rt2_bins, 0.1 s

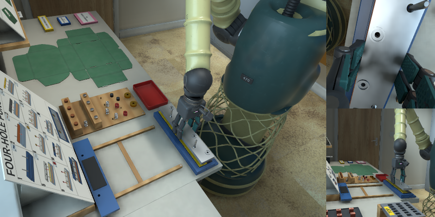R 600 -8 67, 0 0 -100, 97 -26 0, 56. Base. Camera 1132 301 756, -55 -45 -70, -70 71 11

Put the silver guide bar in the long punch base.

0 128 128 125 128 128 128 159 128 128 128
